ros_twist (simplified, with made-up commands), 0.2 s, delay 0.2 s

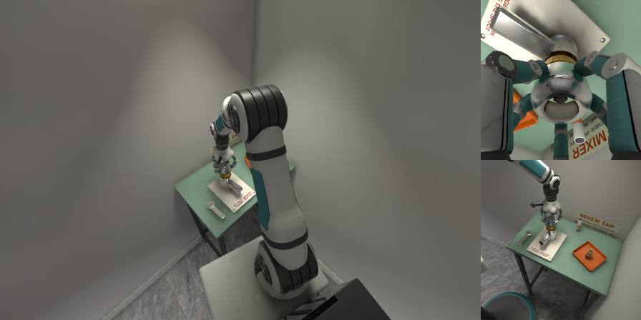R 586 -36 185, -1 0 -100, 100 2 -1, 59, tips 0 -37 146, 36 -12 146, 22 31 146, -22 31 146, -35 -11 146. Base. Head -26 47. Camera 15 151 887, 61 -30 -74, -44 -90 0

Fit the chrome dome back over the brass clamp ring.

twist: {linear: {x: -0.002, y: -0.002, z: 0.000}, angular: {x: 0.00, y: 0.00, z: 0.00}}
gripper: {position: 0.045}
thumb: {thumb_x: 0.000, thumb_y: 0.000, thumb_z: 0.000}
index: {index_x: 0.001, index_y: 0.006, index_z: 0.002}
middle: {middle_x: 0.000, middle_y: 0.000, middle_z: 0.000}
ring: {ring_x: 0.000, ring_y: 0.000, ring_z: 0.000}
little: {little_x: 0.000, little_y: 0.000, little_z: 0.000}
cmd_vel: {linear: {x: 0.000, y: 0.000}, angular: {z: 0.00}}
head: {pan: 0.00, tilt: 0.00}
